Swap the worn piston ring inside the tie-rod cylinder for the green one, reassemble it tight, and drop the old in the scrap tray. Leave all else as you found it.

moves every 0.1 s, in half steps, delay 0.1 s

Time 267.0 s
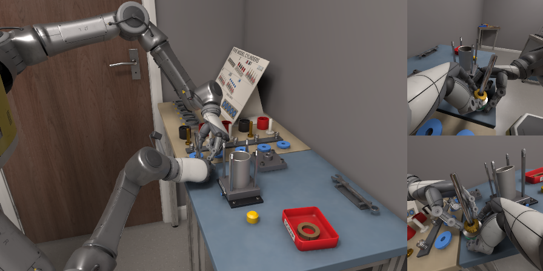C524 R494619452513558580599500484027t514519634i517577635m507548568r489547560e432617336 L495611454455579458431499573012t516468633i516429635m507451568r489453560e439515509

Lt496485496i503520494
L494500496t498493498i501509498
L492502494498504500500t500500499i500499500e500516504
Lt500501500e500520506
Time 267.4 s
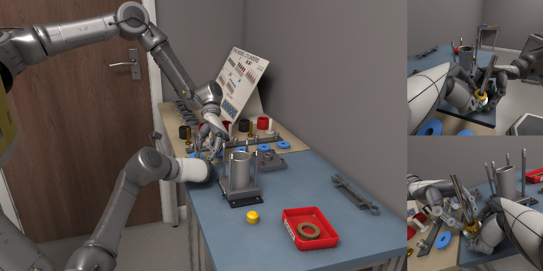C524 R494619452513558580599500484027t514519634i517577635m507548568r489547560e432616336 L495611454455579458431499573012t516468633i516429635m507451568r489453560e439515509

Li501500500
L494502498500482500500t500502501i501501500e480514539
L492504500500456500500t500503500i501500499e446522589
L490504504498434498500t499508500i501496499m500501502r500501502e425534612
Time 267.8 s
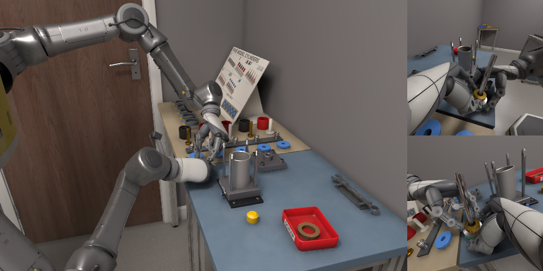C524 R494619452513558580599500484027t513519634i517577635m507548568r489547560e432616336 L495611453456579457429499570014t515469633i516425635m507451568r489453560e437516513

L488504503498422498500t498511501i500494500m500501506r500502505e408560619
L488502501498420498500t498511501m500502508r500501506
L486498503500426500500t499505501i499498501m499501508r500501506
L488496509502428500500t500500501m499500506r500501505e413654556
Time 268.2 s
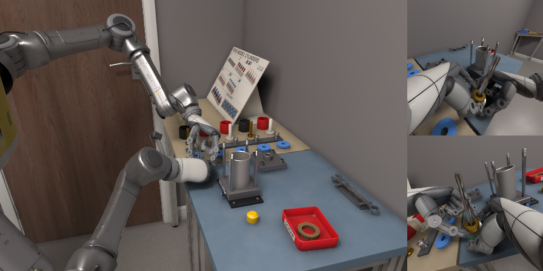C524 R494619452513558580599500484027t514520634i517577635m507548568r489547560e433617336 L494612452484578440403500526026t514479634i517420635m507453573r489455564e418530538

L490498504502422500500t500498500i500501500r500502505e441642519
L490498500500414498500m500500502e470624492
L490496499500416496500m500500502e499600472
L492496496500426496500e520578459
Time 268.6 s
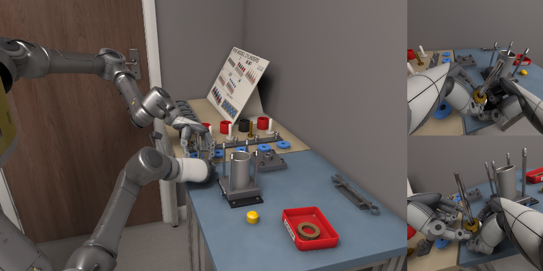C524 R494619452512558580599500485027t514520634i517577635m507548568r489547560e433616336 L493611454518579442405499470026t514479634i516420635m507453579r489457571e405558544

L494498496500450498500i500504500
L498498498500476500500t500499500i500505500
L498500500t500499500
L498500500500496500500i500505500
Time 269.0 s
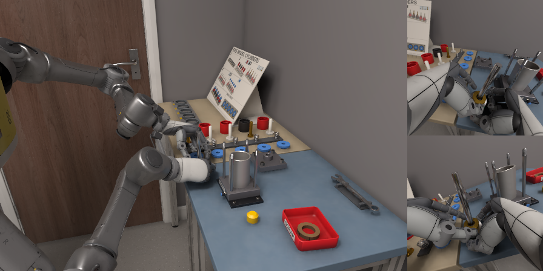C524 R494619452512558580599500485027t514520634i517577635m507548568r489547560e433616336 L493611454539578452423500437025t514480634i516423635m507453580r489457571e408569538

Li500505500
Li500505500
Li500505500
Li500505500
